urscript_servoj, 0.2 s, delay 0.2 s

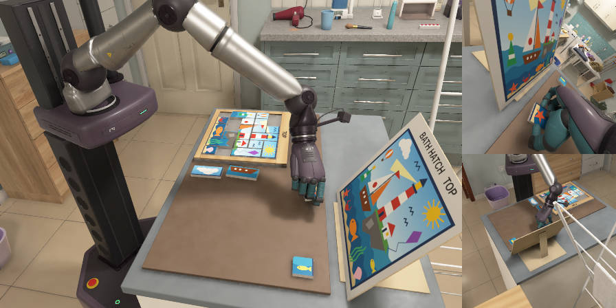R joints -14 62 7 65 125 -54 -74, 699 105 20, 0 0 -100, 59 -81 0, 22, tips 16 20 107, 17 72 107, 7 43 69, -10 40 62, -21 39 56. Torso joints 718. Camera 883 -477 579, -48 66 -58, 83 55 -5
servoj([-0.2528, 1.0805, 0.1303, 1.1416, 2.1831, -0.9400, -1.2979])
rq_move(196)
set_thumb([0.016, 0.020, 0.107])
set_index([0.017, 0.072, 0.107])
set_middle([0.007, 0.043, 0.069])
set_ring([-0.010, 0.040, 0.062])
set_little([-0.021, 0.039, 0.056])
set_torso([0.718])

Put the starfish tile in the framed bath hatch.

servoj([-0.2993, 0.7863, 0.1130, 1.6401, 1.9086, -0.5296, -1.3589])
rq_move(235)
set_thumb([0.017, 0.030, 0.104])
set_index([0.018, 0.061, 0.104])
set_middle([0.007, 0.043, 0.064])
set_ring([-0.009, 0.041, 0.057])
set_little([-0.021, 0.041, 0.052])
